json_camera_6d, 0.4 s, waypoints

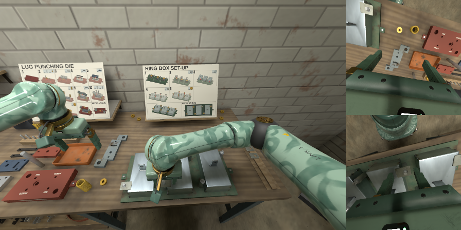R -28 252 448, -1 76 65, -100 3 -5, 54. L -337 116 435, -1 76 65, -100 3 -5, 110. Base. Camera 570, 0 -76 -65
{"right": {"position": [-0.028, 0.252, 0.448], "rotation": [0.054, 0.653, -0.755, -0.999, 0.031, -0.045], "gripper": 0.054}, "left": {"position": [-0.337, 0.116, 0.435], "rotation": [0.063, 0.644, -0.762, -0.998, 0.034, -0.053], "gripper": 0.110}, "base": [0.000, 0.000, 0.000]}

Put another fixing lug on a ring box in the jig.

{"right": {"position": [0.012, 0.193, 0.424], "rotation": [0.054, 0.653, -0.755, -0.999, 0.031, -0.045], "gripper": 0.057}, "left": {"position": [-0.337, 0.117, 0.434], "rotation": [0.063, 0.645, -0.762, -0.998, 0.034, -0.053], "gripper": 0.110}, "base": [0.000, 0.000, 0.000]}
